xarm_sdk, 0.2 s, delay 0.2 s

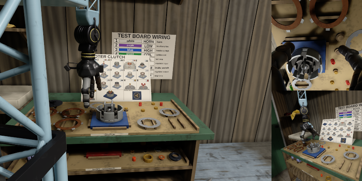R 542 35 110, 0 0 -100, 98 20 0, 103, tips 0 -64 176, 30 124 158, 0 62 178, -30 124 157. Camera -281 -303 405, 95 15 -28, 16 -99 4
arm.set_servo_cartesian([542.5, 34.8, 109.7, 179.9, 0.2, 101.3])
arm.set_gripper_position(572)
arm.move_thumb(0.0, -63.8, 176.1)
arm.move_index(30.3, 123.8, 157.8)
arm.move_middle(0.0, 62.0, 178.2)
arm.move_ring(-30.3, 124.3, 157.4)

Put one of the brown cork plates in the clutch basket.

arm.set_servo_cartesian([554.9, 110.4, 92.4, 180.0, -0.2, 76.2])
arm.set_gripper_position(703)
arm.move_thumb(0.0, -75.3, 176.2)
arm.move_index(30.3, 124.5, 157.1)
arm.move_middle(0.0, 73.0, 178.2)
arm.move_ring(-30.3, 124.4, 157.2)
